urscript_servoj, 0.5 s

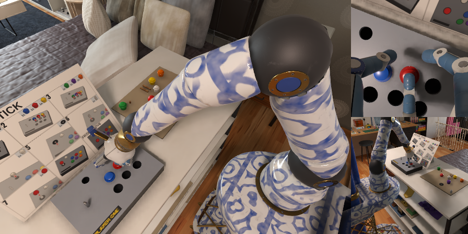R joints -37 30 -11 114 22 7 106, 542 247 902, 45 20 -87, -9 -96 -27, 39, tips 0 -29 147, 25 14 147, -22 12 146. Torso joints 524. Base. Camera 205 365 1505, 36 -50 -79, -80 -60 3
servoj([-0.6443, 0.5192, -0.1859, 1.9963, 0.3914, 0.1268, 1.8564])
rq_move(185)
set_thumb([0.000, -0.029, 0.147])
set_index([0.025, 0.014, 0.147])
set_middle([-0.022, 0.012, 0.146])
set_torso([0.524])
set_base([0.000, 0.000, 0.0000])

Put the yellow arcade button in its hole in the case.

servoj([-0.4642, 0.4156, -0.1669, 2.0115, 0.3989, 0.1806, 1.7406])
rq_move(178)
set_middle([-0.026, 0.015, 0.147])
